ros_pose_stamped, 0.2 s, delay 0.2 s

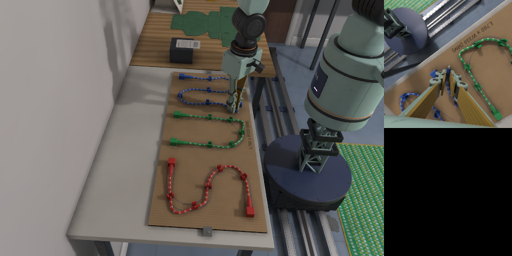R 522 205 27, 0 0 -100, 69 72 0, 11. Camera 677 1102 757, 0 -72 -70, -100 -4 4
pose: {position: {x: 0.5219, y: 0.2054, z: 0.0267}, orientation: {x: -0.371, y: -0.928, z: 0.000, w: 0.002}}
gripper: {position: 0.0114}

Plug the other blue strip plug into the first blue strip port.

pose: {position: {x: 0.5293, y: 0.2000, z: 0.0257}, orientation: {x: -0.309, y: -0.951, z: 0.000, w: 0.002}}
gripper: {position: 0.0000}
